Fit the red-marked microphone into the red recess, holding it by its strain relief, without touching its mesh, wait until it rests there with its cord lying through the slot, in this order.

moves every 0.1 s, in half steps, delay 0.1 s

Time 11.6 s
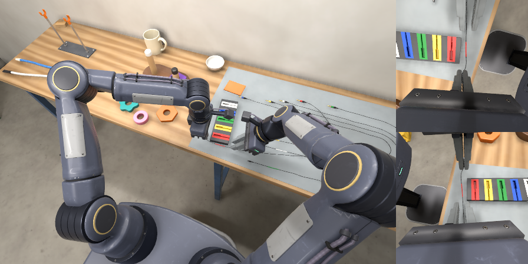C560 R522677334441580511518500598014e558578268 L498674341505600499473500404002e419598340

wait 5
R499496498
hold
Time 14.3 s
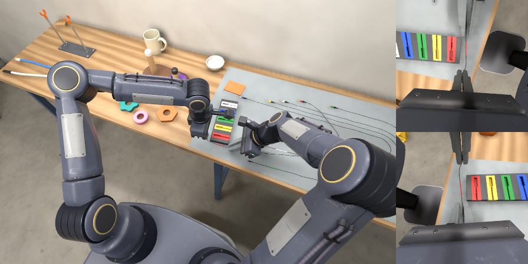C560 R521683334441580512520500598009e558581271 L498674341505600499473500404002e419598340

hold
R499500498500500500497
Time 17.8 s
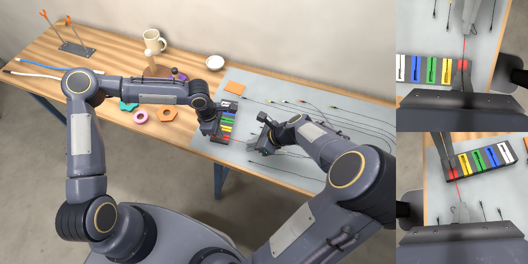C560 R538684338451583526547500589000e560580267 L513681345530595491472500404002e419609346

hold
hold
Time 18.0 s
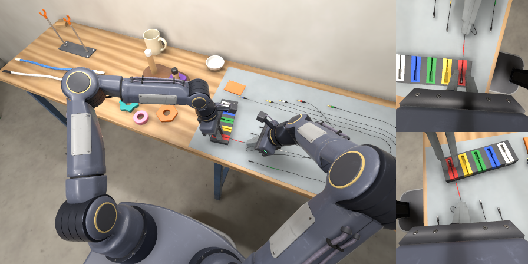C560 R538684338451583526547500589000e560580267 L513681345530595491473500404016e419609346

hold
hold
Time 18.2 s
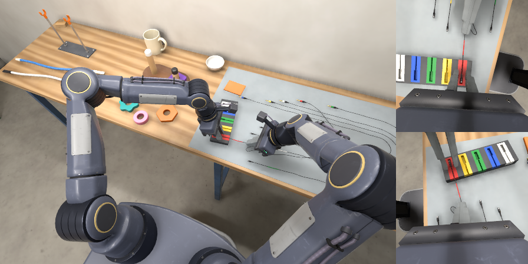C560 R538684338451583526547500589000e560580267 L513681345530595491473500404016e419609346

hold
hold
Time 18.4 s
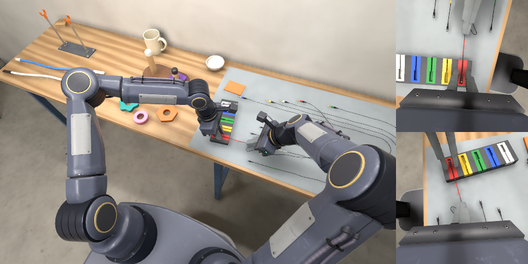C560 R538684338451583526547500589000e560580267 L513681345530595491472500404016e419609346

hold
hold
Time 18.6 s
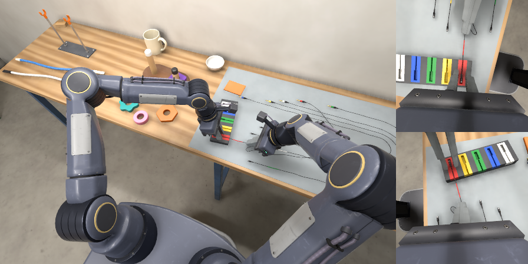C560 R538684338451583526547500589000e560580267 L513681345530595491472500404016e419609346

hold
hold
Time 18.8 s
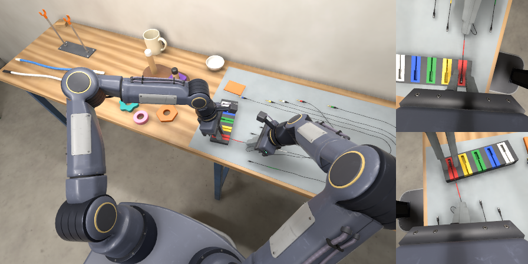C560 R538684338451583526547500589000e560580267 L513681345530595491472500404016e419609346

hold
hold
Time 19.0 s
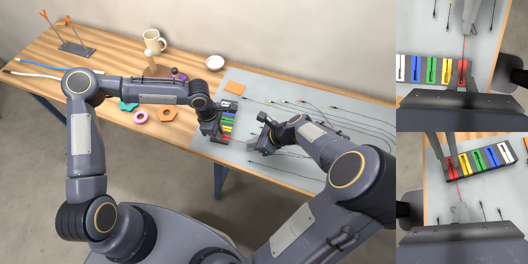C560 R538684338451583526547500589000e560580267 L513681345530595491472500404016e419609346

hold
hold
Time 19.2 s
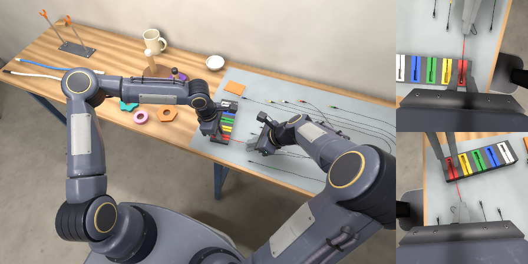C560 R538684338451583526547500589000e560580267 L513681345530595491472500404016e419609346

hold
R499498498500500500510
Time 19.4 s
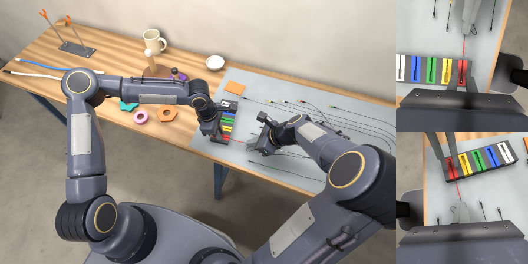C560 R538684338451583526547500589000e560580267 L513681345530595491472500404016e419609346

hold
hold
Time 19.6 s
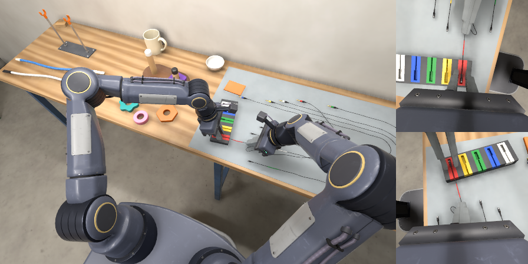C560 R538684338450583526546500589000e560580267 L513681345530595491472500404016e419609346

hold
hold
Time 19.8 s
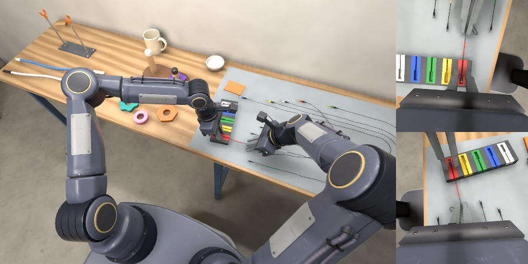C560 R538684338450583526546500589010e560580267 L513681345530595491472500404016e419609346

hold
hold
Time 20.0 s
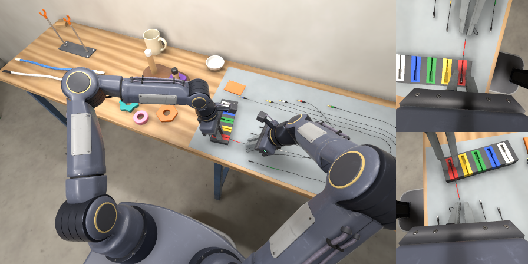C560 R538684338451583526547500589010e560580267 L513681345530595491472500404016e419609346

hold
hold
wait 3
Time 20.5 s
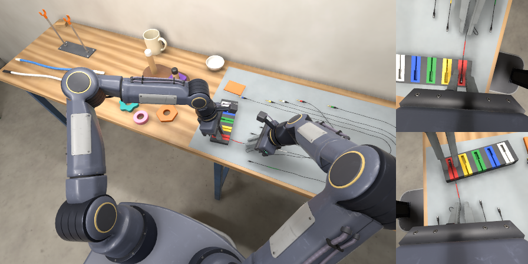C560 R538684338450583526547500589010e560580267 L513681345530595491472500404016e419609346

R499486498 L497484499
R501470497500502500500 L497470499499500498540e492496497
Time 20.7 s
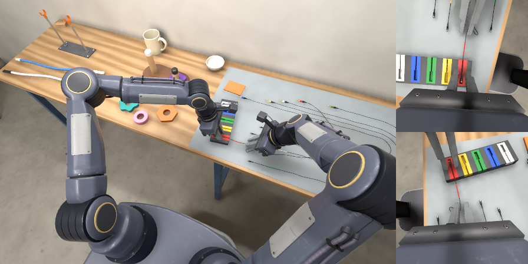C560 R538684338450583526547500589010e560580267 L513681345530595491472500404016e419609346

R503452497501504502500 L494456500500500494540e481494495
R507442495501506504540 L490448502497500488540
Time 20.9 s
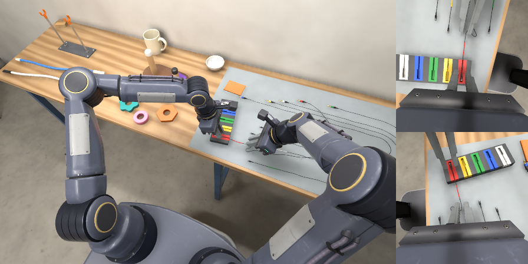C560 R538680338451583527547500588010e559579266 L512677345531595491472500404016e418608345

R512434493504512505540 L484440502494500481540
R519434488504514505540 L480440504493500477535
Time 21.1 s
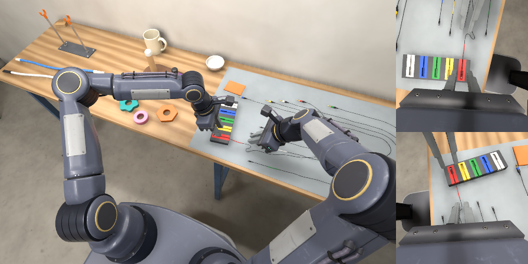C560 R539674338450582528550500587011e558576263 L511671346535593490473500404032e414607344

R522436485504514505540 L474442506493500477500
R524442484502512506529 L473444507494500479500
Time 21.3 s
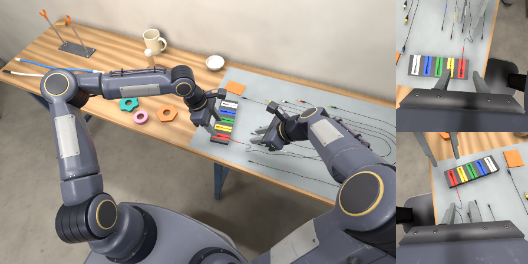C560 R541667337450581533554499584039e557573257 L509665347543589488473500404056e408606343

R522452485501508504500 L474456506497500486500e455510490
R518464486501504502500 L480468504499502492500
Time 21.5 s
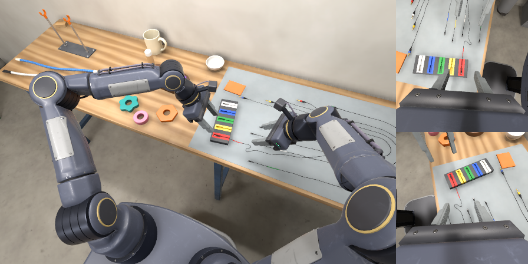C560 R544661335450579535558500582060e557570252 L506659347549586486473500404059e401606341

R510480492 L487484501
L496492500500500500500
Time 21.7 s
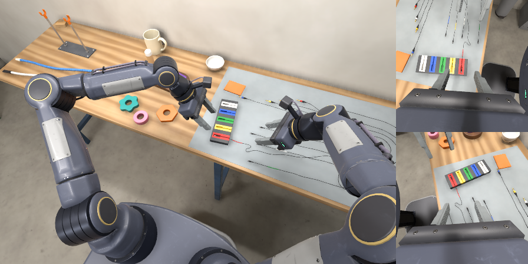C560 R546657334450579536559500581060e556569249 L504657348551585486472501404059e397607340

hold
hold
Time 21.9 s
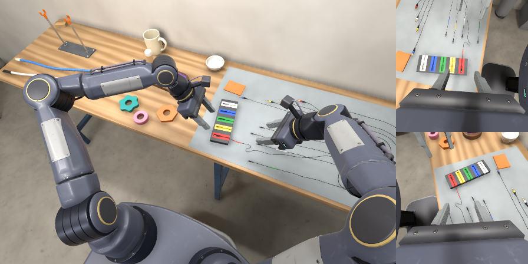C560 R546657334450579536559500581060e556569249 L504656348551585486472500404059e397607340

hold
hold
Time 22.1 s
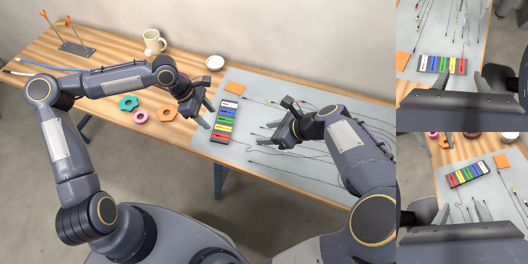C560 R546657334450579536559500581060e556569249 L504656348551585486472500404059e397607340

L501500497
hold
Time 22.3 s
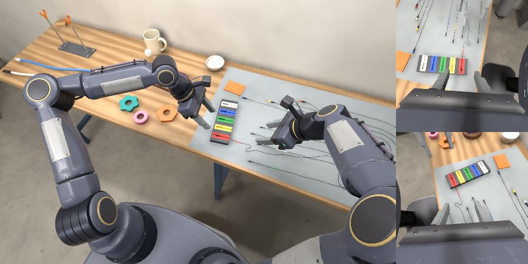C560 R546657334450579536559500581060e556569249 L504656348551585486472500404059e397607340

hold
hold
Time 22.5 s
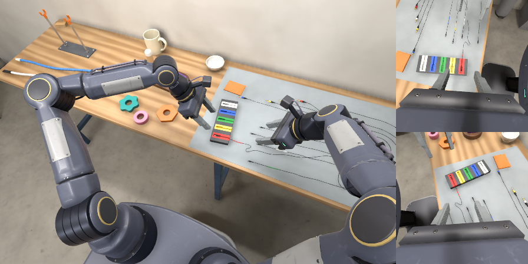C560 R546657334450579536559500581060e556569249 L504657348551585486472500404059e398607340

hold
hold
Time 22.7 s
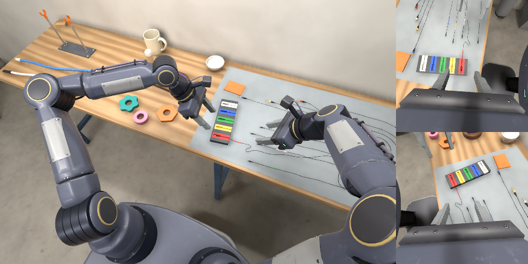C560 R546657334450579536559500581060e556569249 L504657348551585486472500404059e398607340

hold
hold
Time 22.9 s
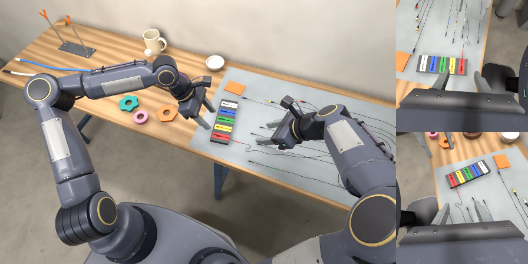C560 R546657334450579536559500581060e556569249 L504657348551585486472500404059e398607340

hold
hold
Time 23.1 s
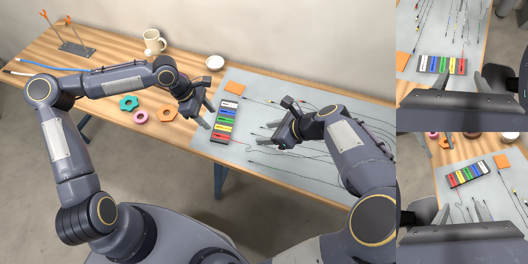C560 R546657334450579536559500581060e556569249 L504657348551585486472500404059e398607340

hold
hold
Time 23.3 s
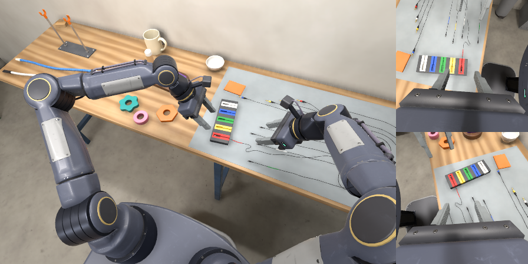C560 R546657334450579536559500581060e556569249 L504657348551585486472500404059e398607340

hold
hold
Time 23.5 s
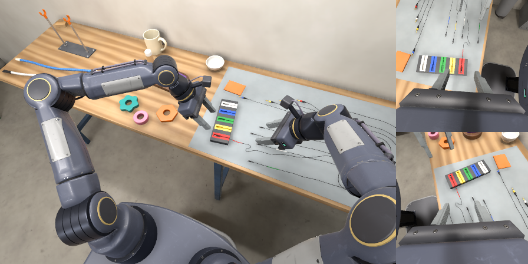C560 R546657334450579536559500581060e556569249 L504657348551585486472500404059e398607340

hold
hold
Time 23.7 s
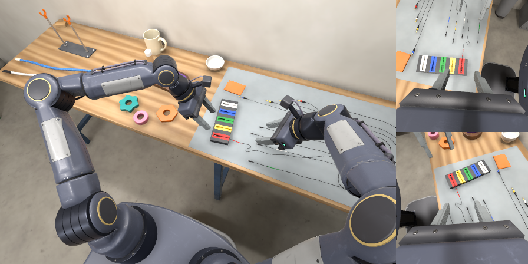C560 R546657334450579536559500581060e556569249 L504657348551585486472500404059e398607340

done
